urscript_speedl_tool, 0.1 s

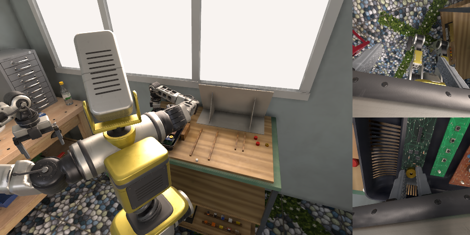R -161 715 1102, 0 100 0, 5 0 -100, 19. L -540 490 556, 0 100 0, 80 0 61, 110. Base. Camera 768, -3 56 83, 100 5 0

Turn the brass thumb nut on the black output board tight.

speedl(in_tool([0.000, 0.000, 0.000, 0.00, 0.00, 0.57]), a=5) # right
rq_move(225) # right
speedl(in_tool([0.000, 0.000, 0.000, 0.00, 0.00, 0.00]), a=5) # left
rq_move(0) # left
set_base([0.000, 0.000, 0.00])
